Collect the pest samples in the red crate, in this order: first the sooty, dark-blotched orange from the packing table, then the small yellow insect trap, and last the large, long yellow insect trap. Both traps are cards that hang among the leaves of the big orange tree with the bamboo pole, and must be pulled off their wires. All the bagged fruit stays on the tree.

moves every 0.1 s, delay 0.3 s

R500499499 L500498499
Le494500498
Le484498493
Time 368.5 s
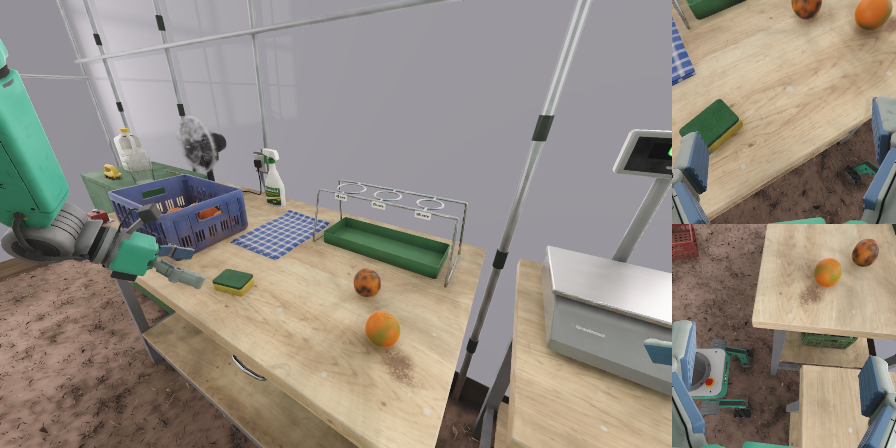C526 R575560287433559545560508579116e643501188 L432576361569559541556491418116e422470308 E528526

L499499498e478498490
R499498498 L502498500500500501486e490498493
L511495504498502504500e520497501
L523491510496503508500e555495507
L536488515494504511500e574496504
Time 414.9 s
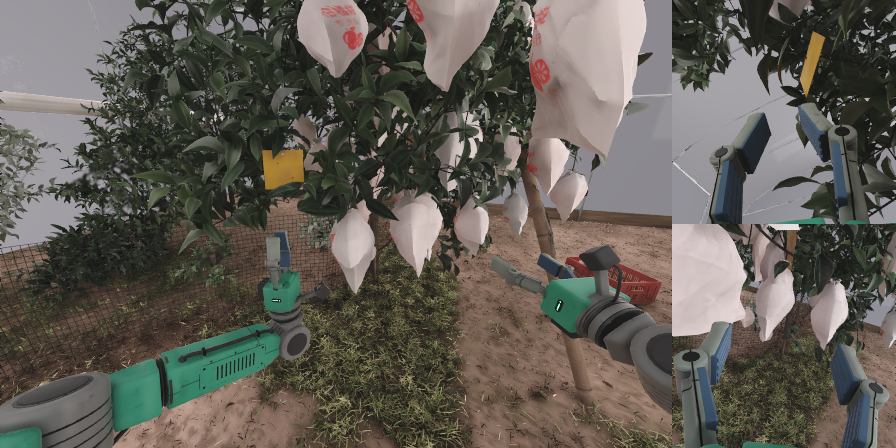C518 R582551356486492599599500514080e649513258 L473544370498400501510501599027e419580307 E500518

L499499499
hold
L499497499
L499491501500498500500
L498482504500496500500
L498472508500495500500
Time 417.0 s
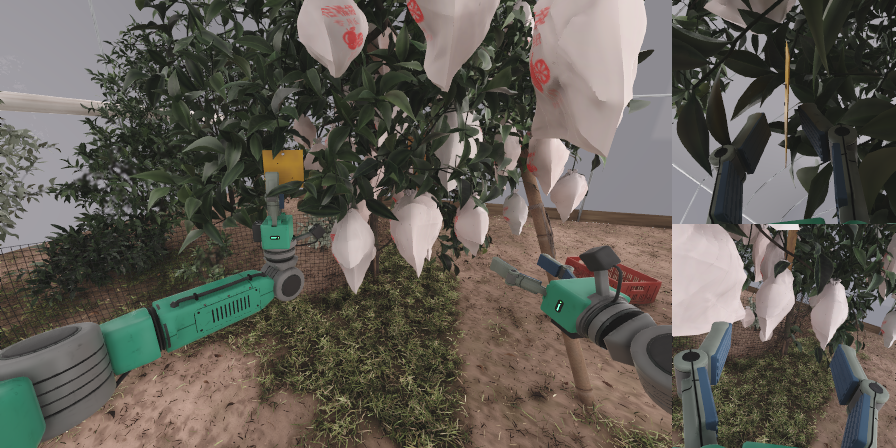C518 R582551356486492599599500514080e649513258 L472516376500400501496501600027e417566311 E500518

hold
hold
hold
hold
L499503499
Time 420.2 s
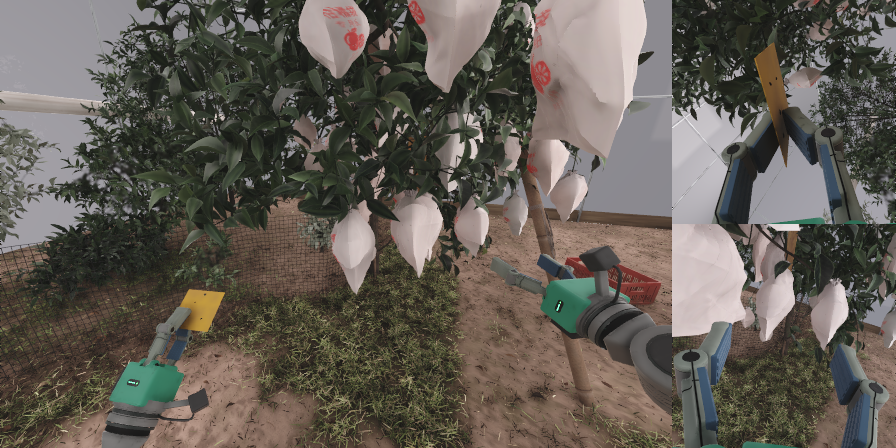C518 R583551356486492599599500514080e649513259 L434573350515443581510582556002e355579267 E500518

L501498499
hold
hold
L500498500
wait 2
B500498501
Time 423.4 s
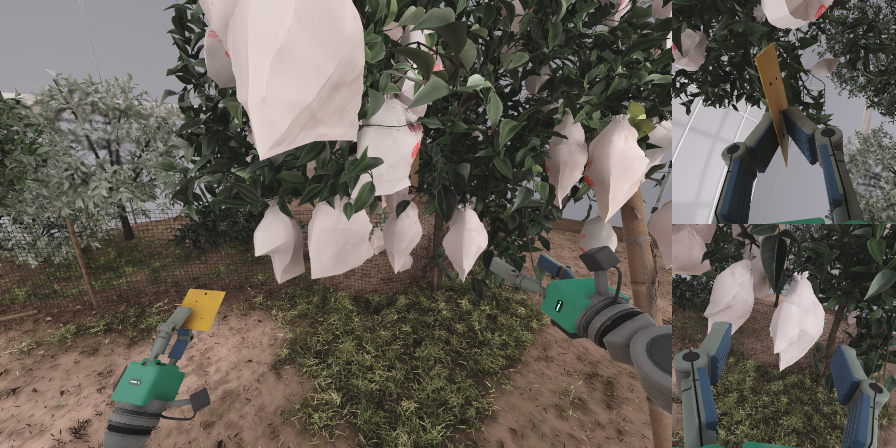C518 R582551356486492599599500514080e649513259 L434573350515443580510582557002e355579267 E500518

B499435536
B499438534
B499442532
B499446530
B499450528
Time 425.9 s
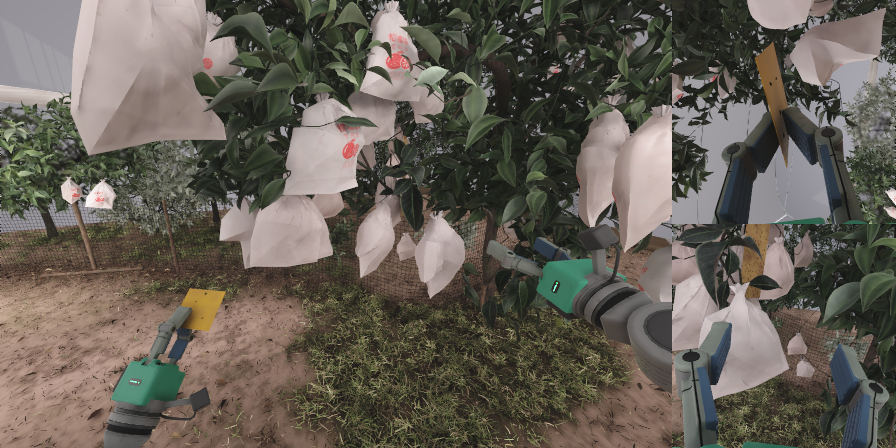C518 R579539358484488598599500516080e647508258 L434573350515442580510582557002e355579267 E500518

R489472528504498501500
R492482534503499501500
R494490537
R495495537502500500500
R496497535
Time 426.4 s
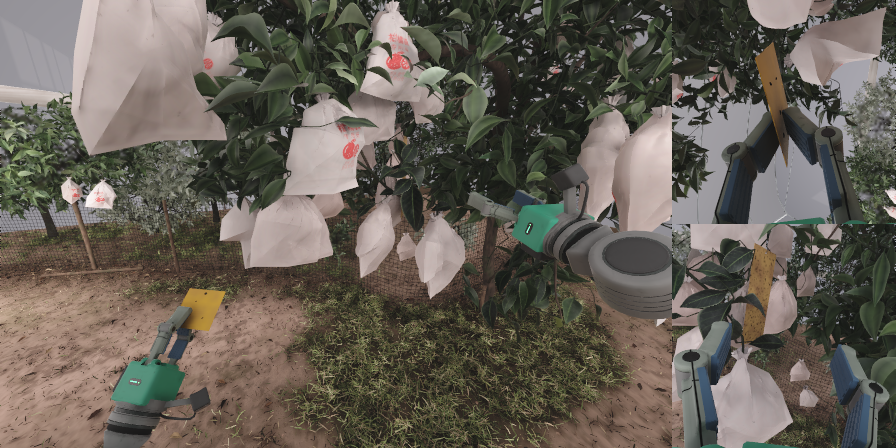C518 R573523371482481597598500518080e639500264 L434573350515443580510582557002e355579267 E500518

R497499527501500500500
R498499516501500500500
R500500506
hold
hold
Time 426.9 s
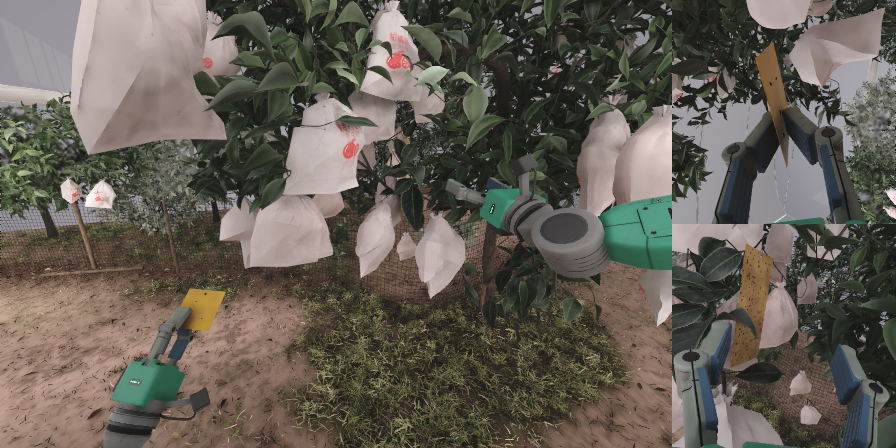C518 R571521388482479596598500518080e632501275 L434573350515443580510582557002e356579267 E500518

R501498499
R501498501
R501497507500500501500e494500506
R502496515500499502500e492502510
R503495526501499503500e490507516
R504494533501499504500e487511521
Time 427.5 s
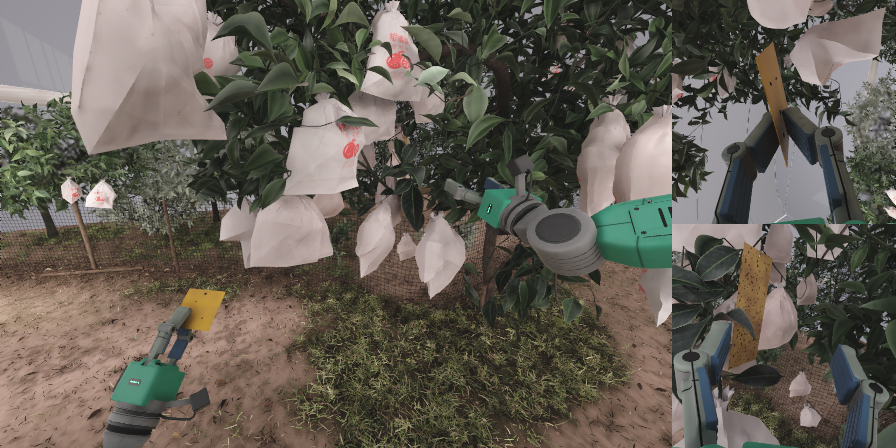C518 R571521389482479596598500518080e631501276 L434573350515442580510582557002e355579267 E500518

R503494537501499504500e485512522
R502493536501498503500
R499493534500498502500
R495493533498497501500
R490492529498496500500
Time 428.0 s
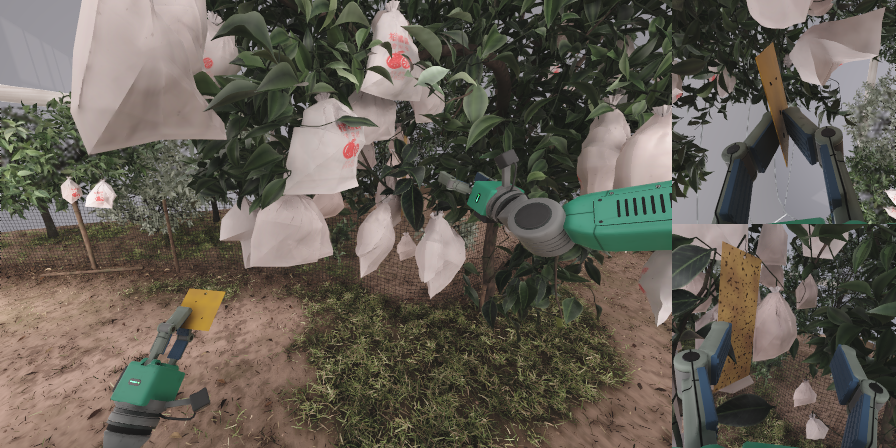C518 R572519405482477595598506520080e624506285 L434573350515443581510582557002e356579267 E500518

R486493525497496498500e484516519
R482493521496494496500e487518517
R480493516496492493500e489518515
R479493508496490490500e493517511
R480494502496489488500e497518509
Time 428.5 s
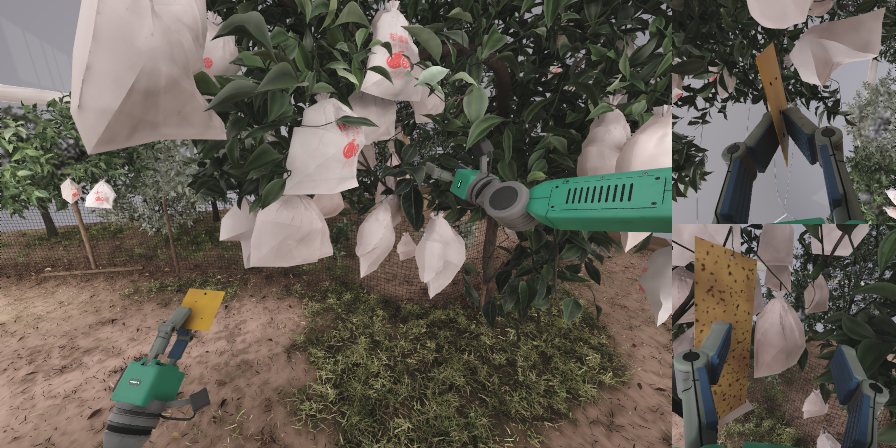C518 R568516422475481595596506527080e616513295 L434573350515443581510582557002e356579267 E500518

R481494502495489488500
R483494503494489490500
R487495507493491493500 L500499499
R490496509493494495500
R493496506495496497500
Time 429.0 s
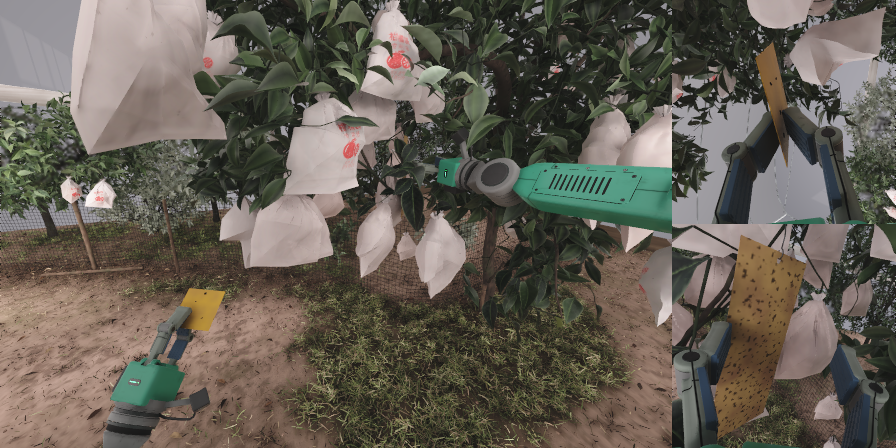C518 R557514426455495589589491544080e613521300 L434573350515442580510582557002e355579267 E500518

R495496503497497498500
R498498501
hold
hold
hold
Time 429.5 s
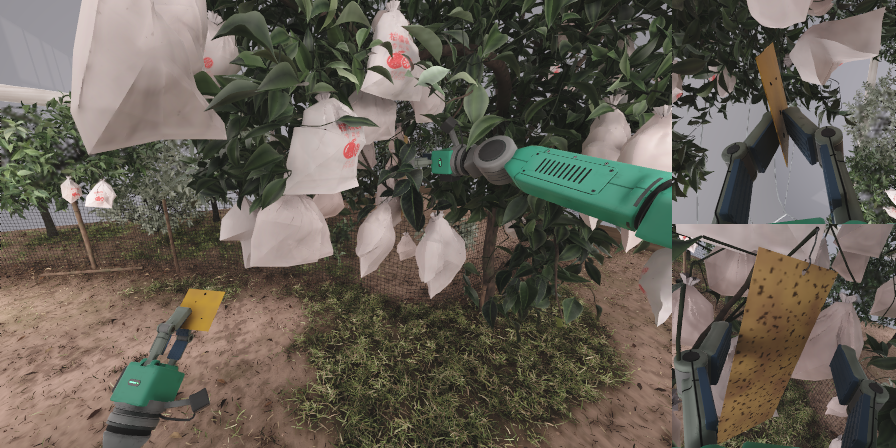C518 R553513430447507585584490553080e605524304 L434573350515443580510582557002e356579267 E500518

hold
hold
R501498497
hold
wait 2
R500499498500500500460
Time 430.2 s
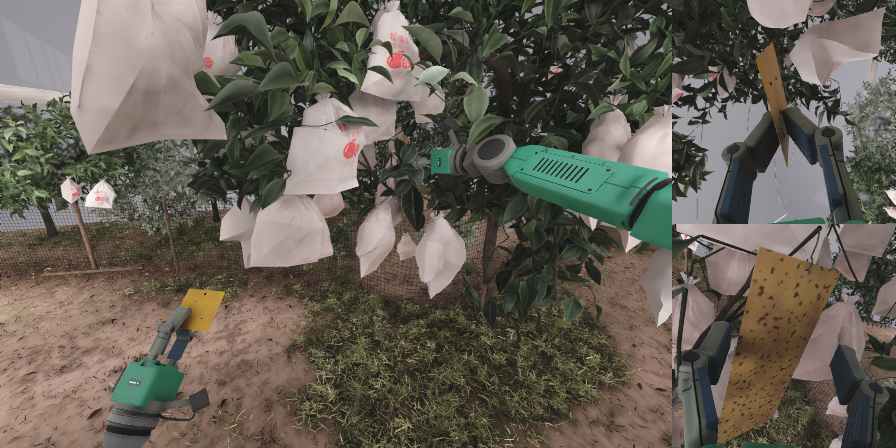C518 R553513430447507585584490553080e606524304 L434573350515442580510582557002e356579267 E500518

R500499498500500500460
R501498498500500500460
hold
R501498498500500500460
R500499499500500500460
hold
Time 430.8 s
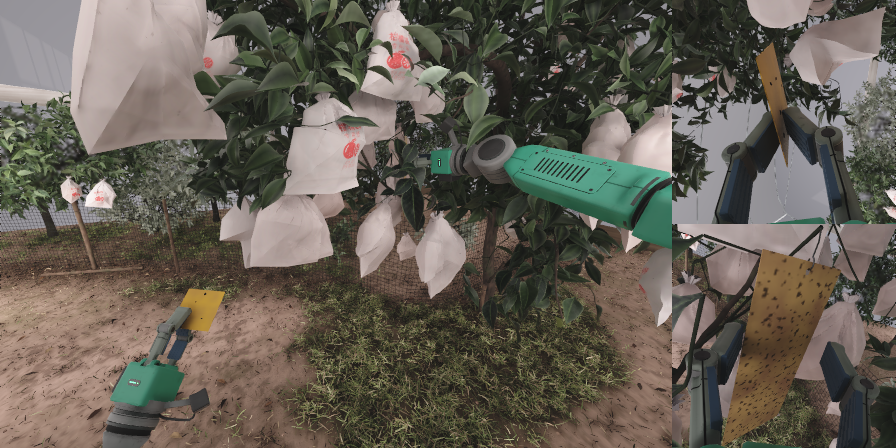C518 R553513430447507585584490553040e606524304 L434573350515442580510582557002e356579267 E500518

hold
hold
hold
R501498498
hold
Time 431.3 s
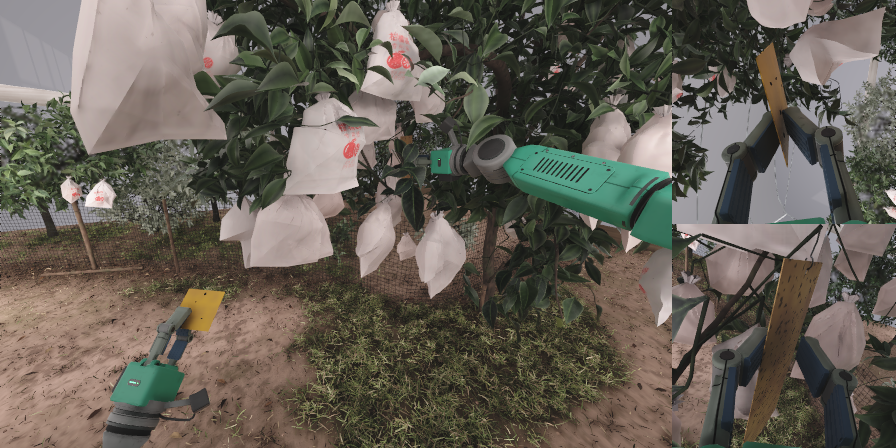C518 R552513430447507585584490553003e605524304 L434573350515442580510582557002e356579267 E500518

hold
hold
R500501497501500502500
R501504495501501504500
R505506493501503505500
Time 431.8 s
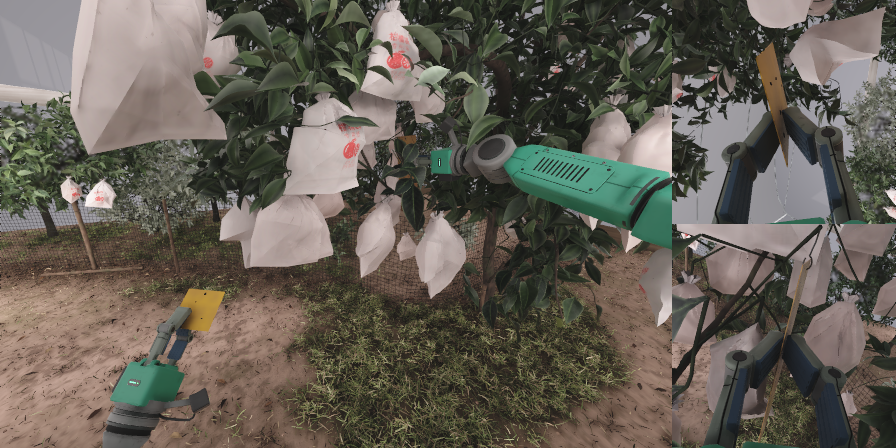C518 R553513430447507584584490553002e605524304 L434573350515443580510582557002e356579267 E500518

R509506492501504504500
R513503492501507499500
R519500493501510495500
R523497491502512492500
R525499489503513491500e487452482
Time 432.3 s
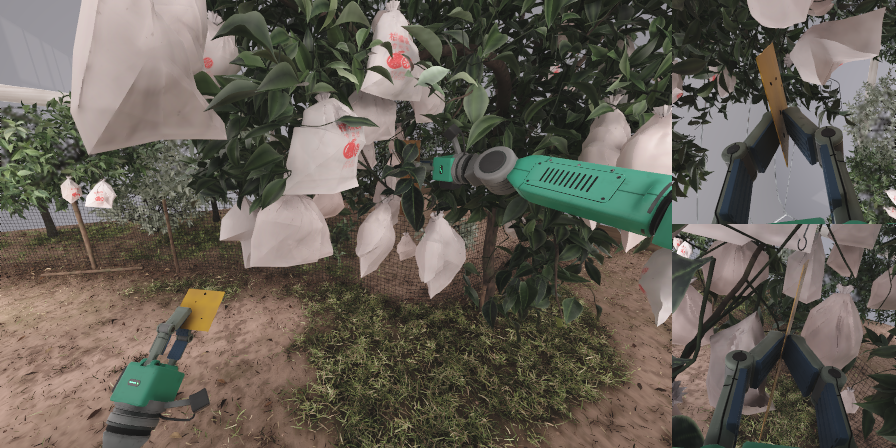C518 R556516428452503588588493548002e611521300 L434573350515443580510582557002e355579266 E500518

R524502486506513492500e486459483
R522506482508513492500e488469486
R519508480511512492500e490478489
R516510478512512493500
R515510473512511494500
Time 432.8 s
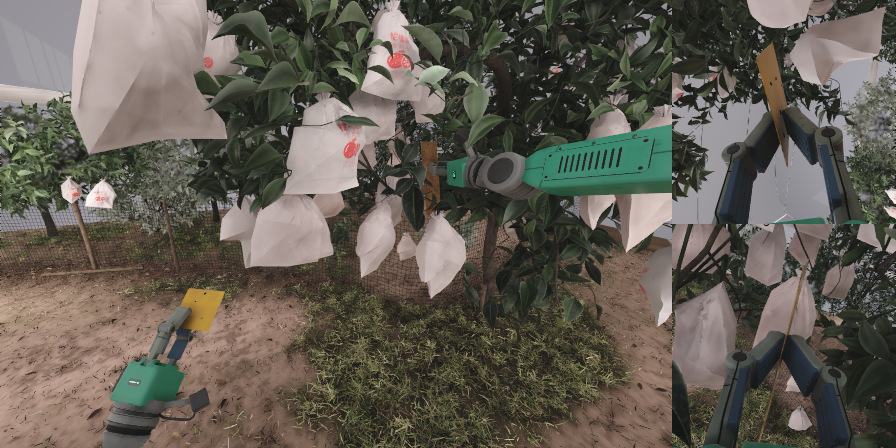C518 R568517421473499596594477526002e608497290 L434573350515442580510582557002e356579267 E500518

R513508467512509494500
R511505462510506496500
R508503458507504498500e512491486
R506501456506502500500e513491483
R505500454506501500500e516493482
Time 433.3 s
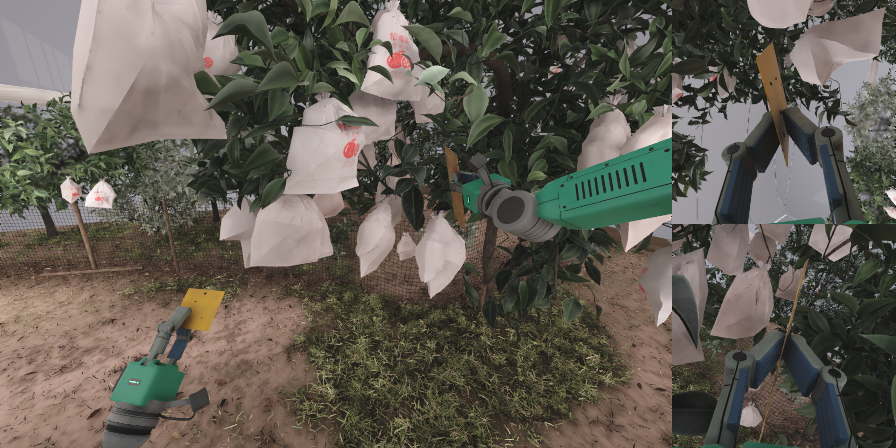C518 R576522406490481598593464502002e609490284 L434573350515442580510582557002e356579267 E500518

R505501455505501501500e517496483
R504500455505500501500e517496482
R501499454503499502500
R498499453500498504500
R494498453498496506500
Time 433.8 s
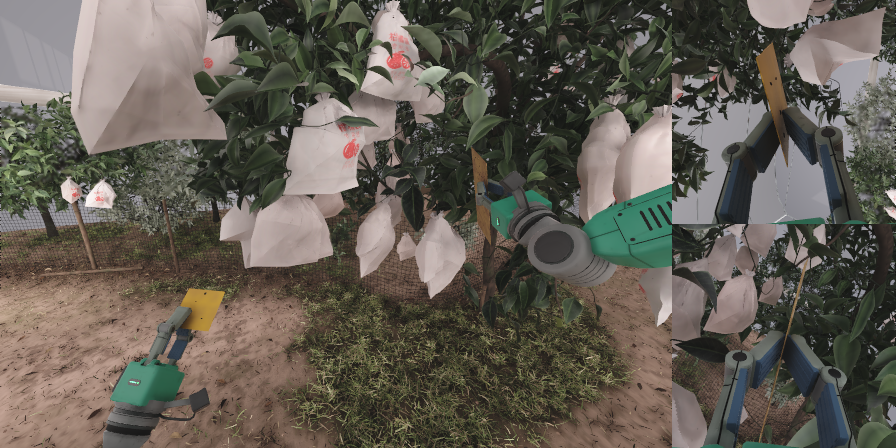C518 R579523382494472596593464496002e617485273 L434573350515442580510582557002e355579267 E500518

R492497457496495506500e515495474
R493497467496496505500e510495479
R494498478498497504500e506498487
R496499490499498502500e503501496
hold
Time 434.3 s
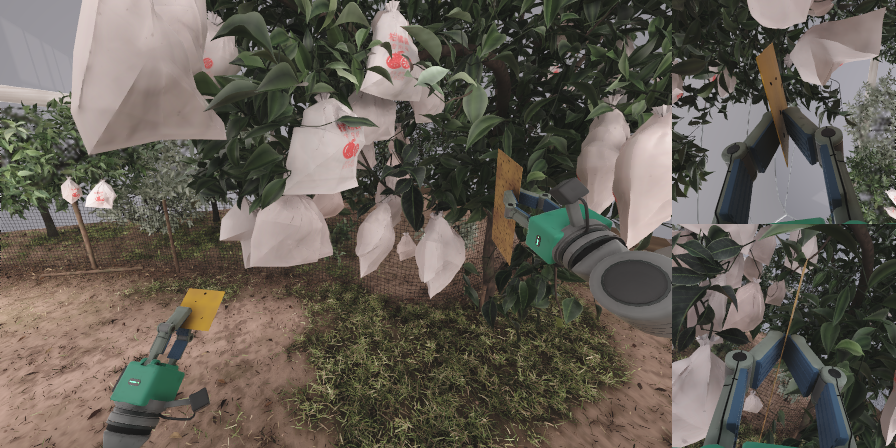C518 R577522360492475596596473501002e626482258 L434573350515442580510582557002e355579267 E500518

R498498499
hold
hold
R500498499
hold
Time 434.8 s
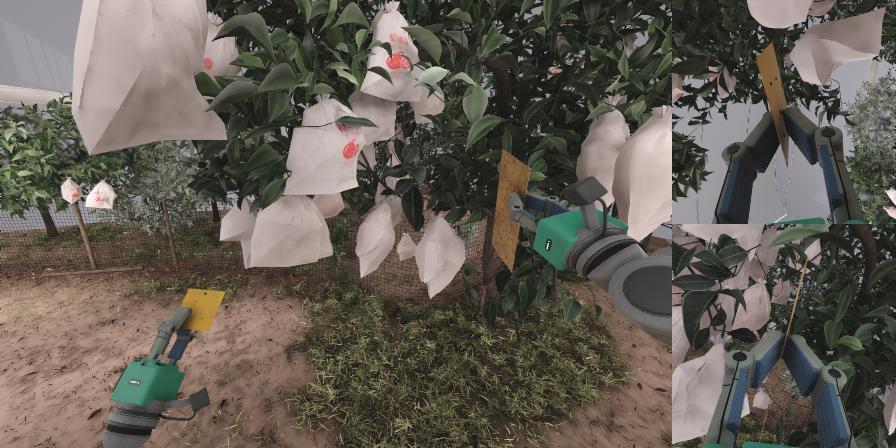C518 R576523357490476596597475503002e627482257 L434573350515443580510582557002e355579267 E500518

R500498500
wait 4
B494500502
B485499505
B474498508
B463496510
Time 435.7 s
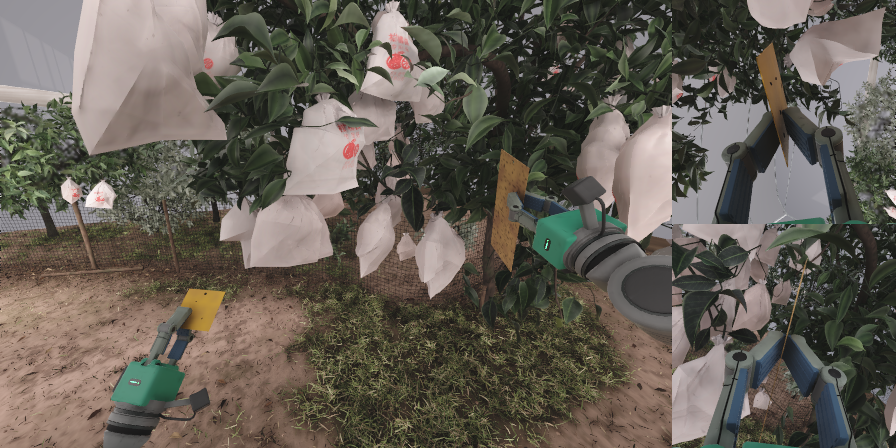C518 R576523357490476596597475503002e627482256 L434573350515443580510582557002e355579266 E500518

B454495513
B446494516
B440494518
B436493519
B433493520
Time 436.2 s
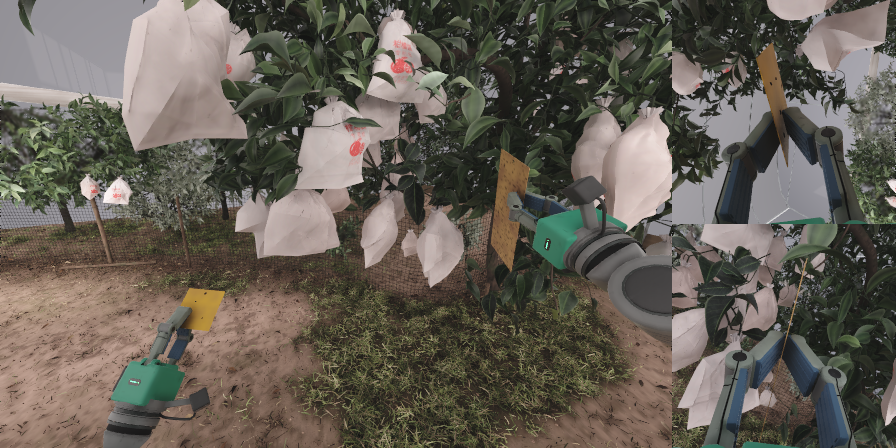C518 R576522357490475596597475503002e627482254 L434573350515442580510582557002e356579263 E500518

B433493521
B433493520
B436493519
B442494517
B448494516
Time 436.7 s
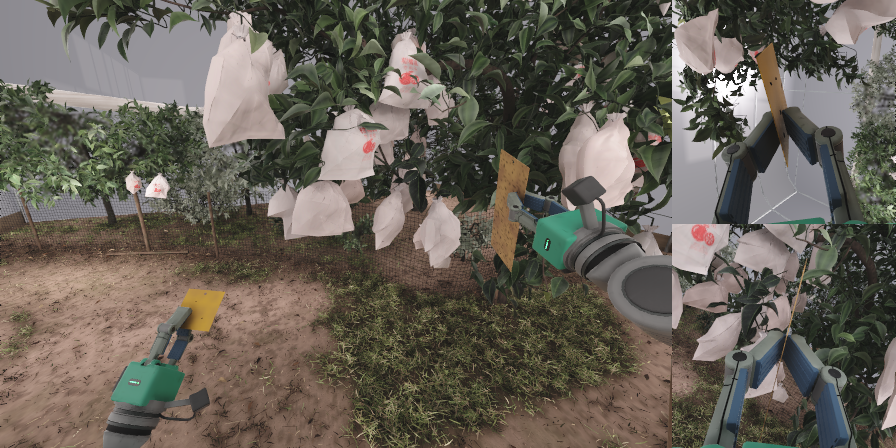C518 R576522357490476596597475503002e627482254 L434573350515443580510582557002e356579262 E500518

B456495514
B465496511
B476498507
B486499504
hold
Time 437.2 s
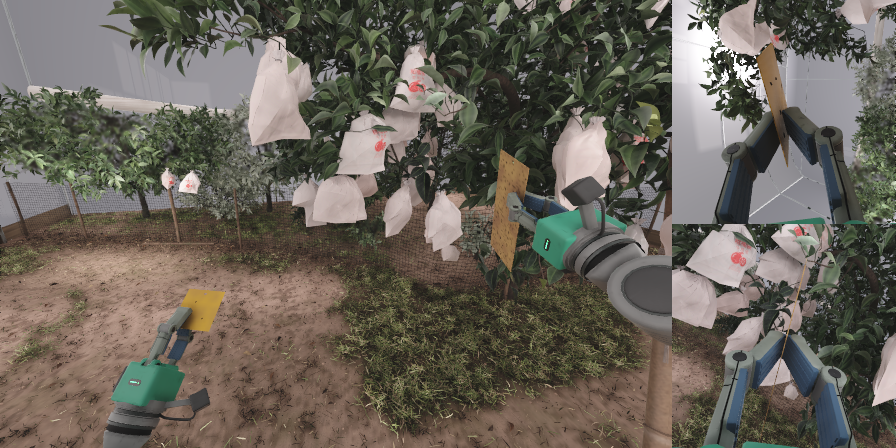C517 R576522358490475596597475503002e627482256 L434573350515442580510582557002e355579266 E500518

hold
hold
hold
hold
hold
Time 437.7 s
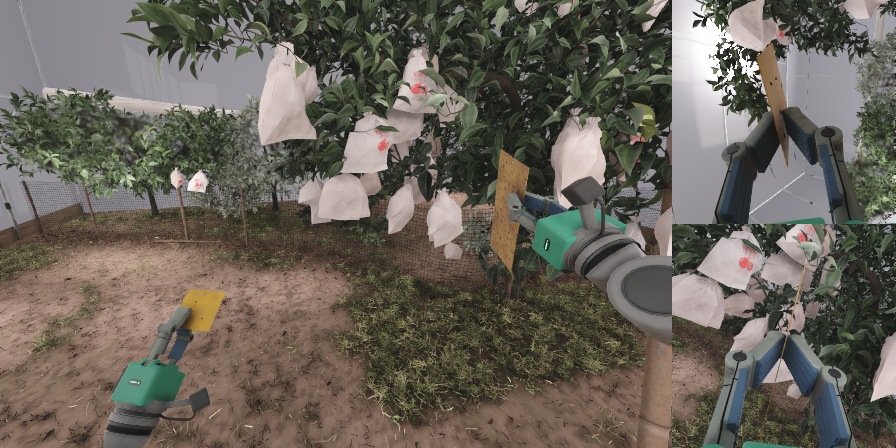C518 R576523357490476597597475503002e627482257 L434573350515443581510582557002e355579267 E500518

hold
B501498497
B503493492
B506487486
B509481480
B511475474
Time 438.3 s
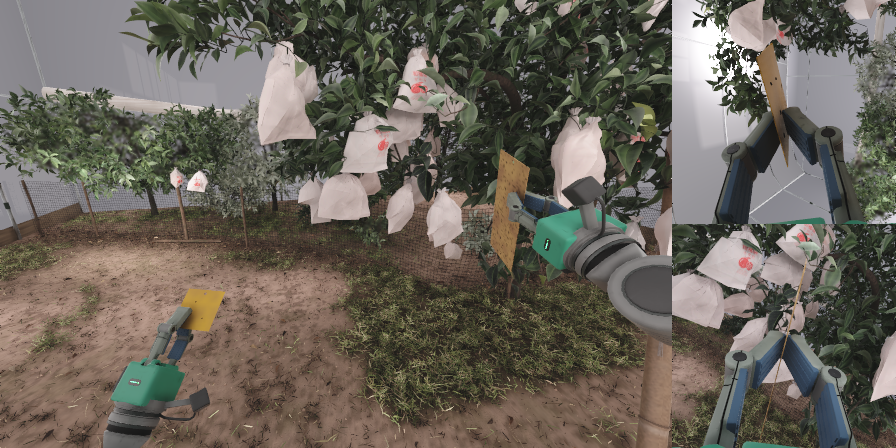C518 R576522357490475596597475503002e628482257 L435573350515442580510582557002e357579268 E500518

B513470468
B516465462
B518461457
B519456452
B521452447
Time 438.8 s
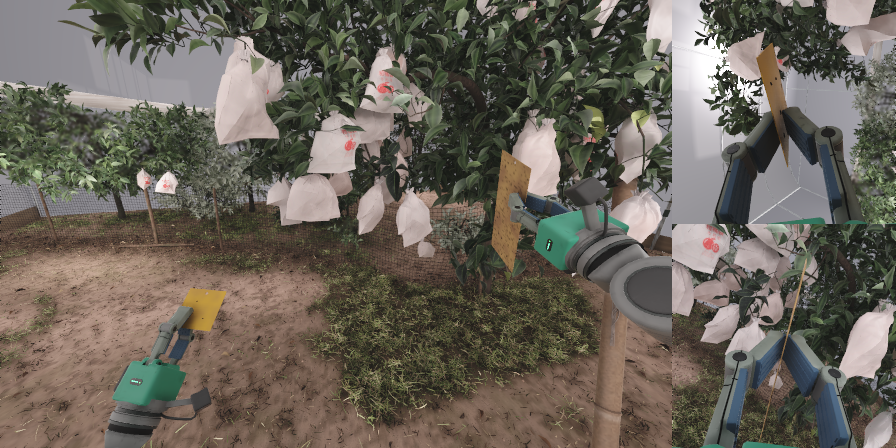C518 R577522357490475596597475503002e631483256 L435573350515442580510582557002e360579271 E500518

B522448443
B523444439
B525441436
B526438433
B527435430
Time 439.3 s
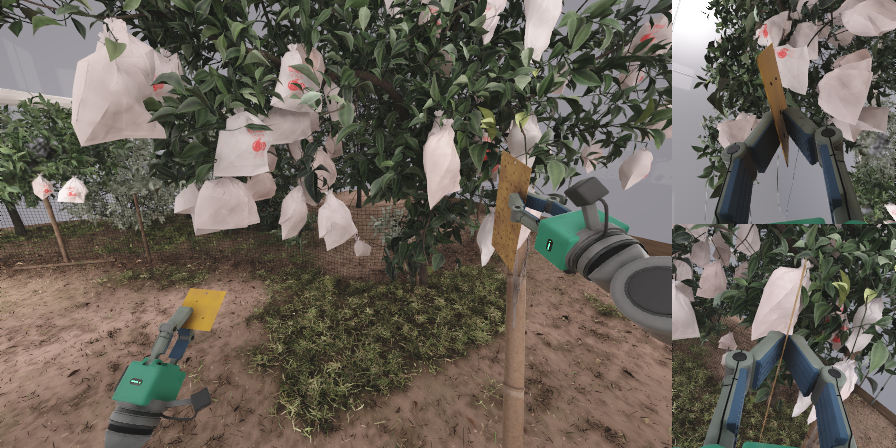C518 R577523357490476596597475503002e629483256 L435573350515442580510582557002e357579267 E500518

B527434428
B527432426
B527432426
B528431425
B528431426
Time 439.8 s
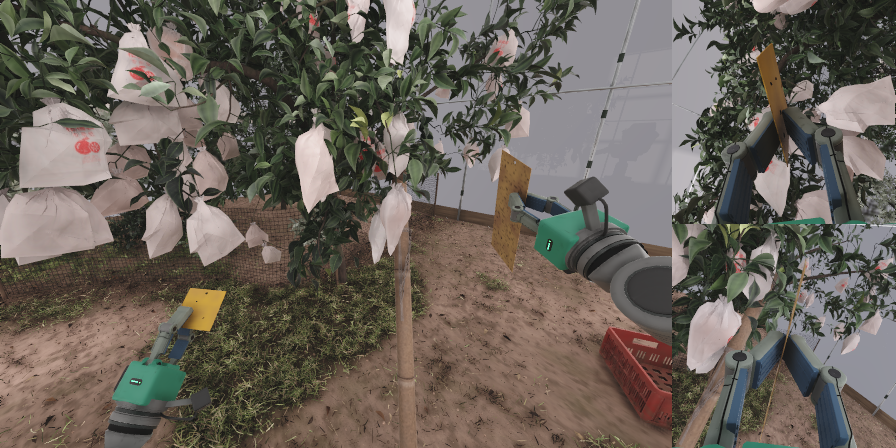C518 R577523357490476596597475503002e633483254 L435573350515442580510582557002e361579273 E500518

B528432427
B527433427
B527435429
B526437432
B525439434
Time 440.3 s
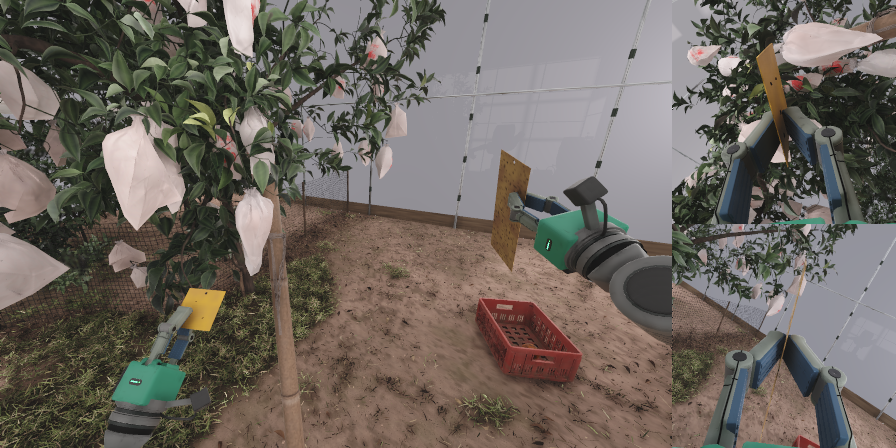C518 R577523357490476596597475503002e632482255 L435573350515442580510582557002e361579273 E500518

B524442437
B523446440
B521450445
B520454449
B518458454
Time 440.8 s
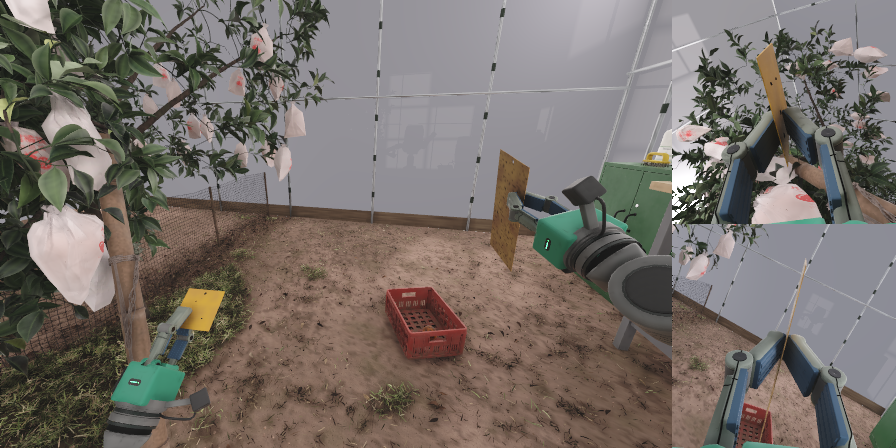C518 R576523357490476596597475503002e630482255 L434573350515442580510582557002e359579271 E500518

B516463459
B514468465
B512473471
B510479476
B508485482
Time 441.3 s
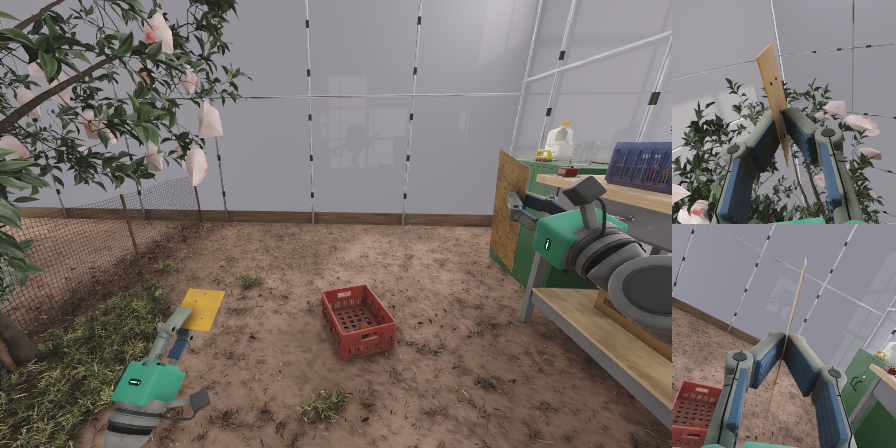C518 R576523357490476596597475503002e626482257 L434573350515442580510582557002e355579267 E500518

B505490489
B502495495
hold
hold
hold
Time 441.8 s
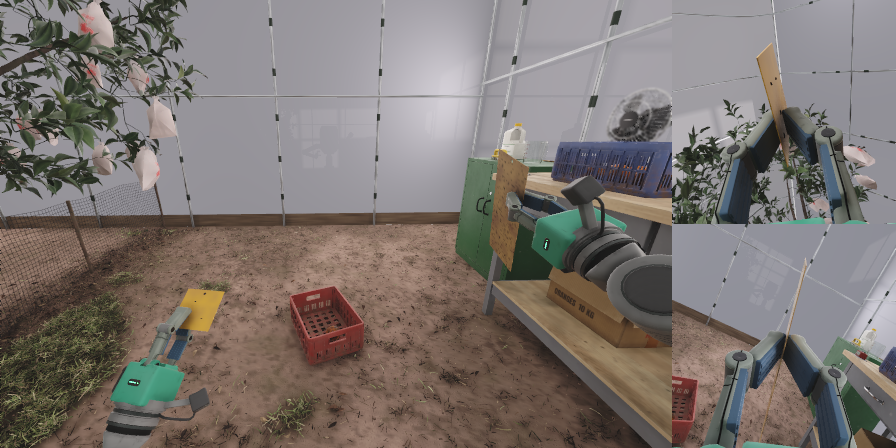C518 R576523357490476596597475503002e626482257 L434573350515443580510582557002e354579267 E500518

hold
hold
B501500499
B504502497
B508505494
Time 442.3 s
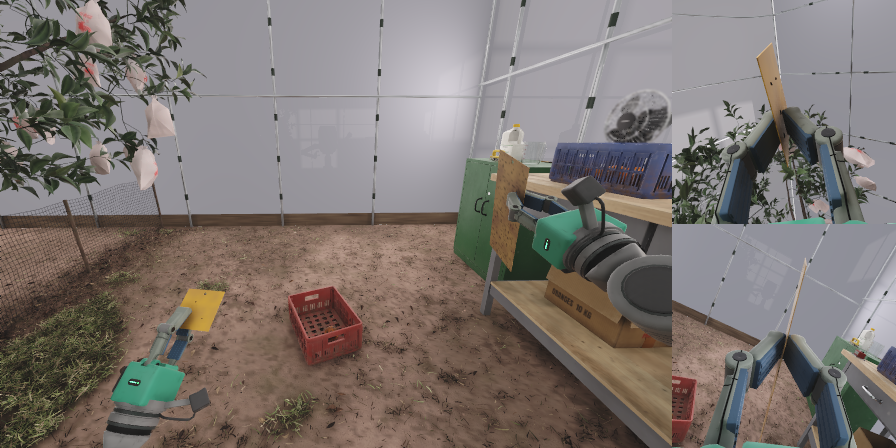C518 R576523357490476596597475503002e627482257 L434573350515443580510582557002e355579267 E500518

B513508490
B519510486
B524512482
B529515478
B533517474
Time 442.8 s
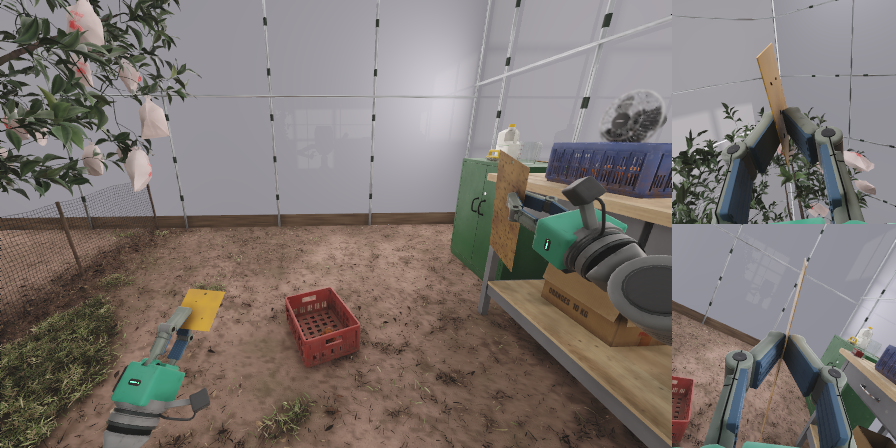C517 R576523357490475596597475503002e626482258 L434573350515442580510582557002e355579269 E500518

B537519471
B541521468
B546523465
B550524461
B553526459
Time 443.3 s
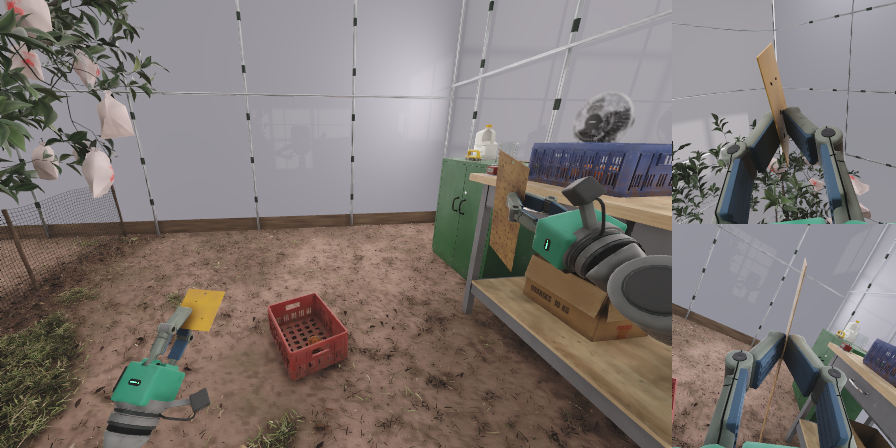C518 R576523357490475596597475503002e627482257 L434573350515443580510582557002e355579267 E500518

B556527457
B559529455
B561530453
B563531451
B565531450
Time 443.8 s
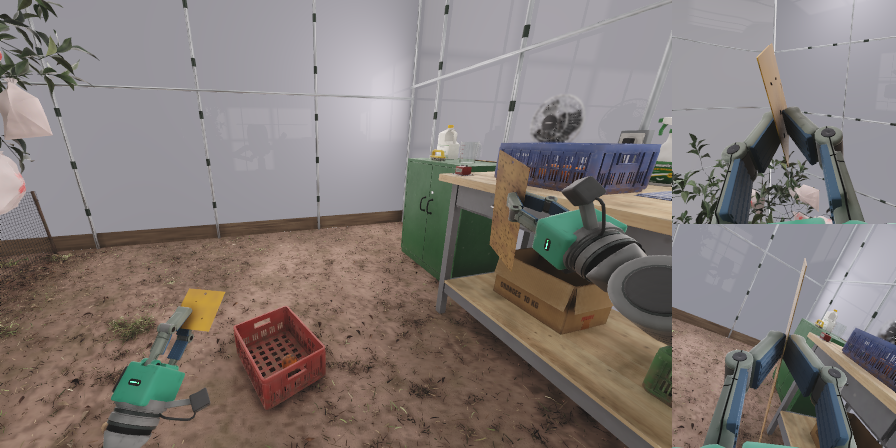C518 R576523357490476596597475503002e626482258 L434573350515443580510582557002e355579273 E500518

B566531450
B567532449
B567532449
B567533448
B567532449
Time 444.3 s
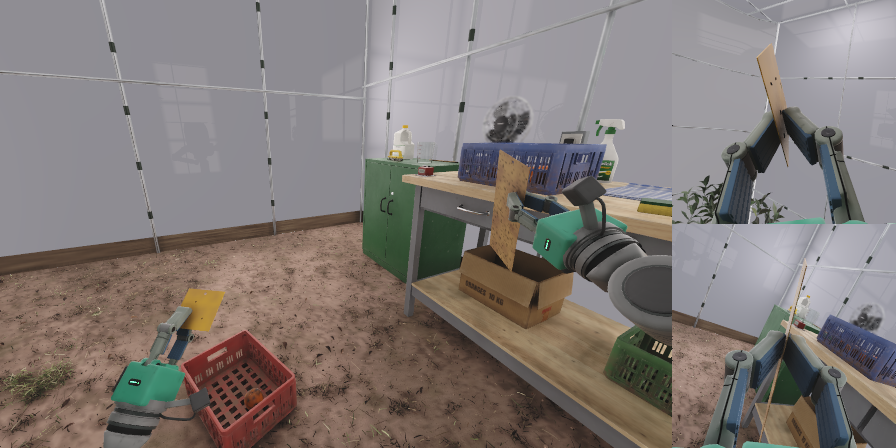C518 R576522357490476596597475503002e627482257 L434573350515442580510582557002e356579267 E500518

B567532449
B565531450
B564531450
B562530452
B560529454
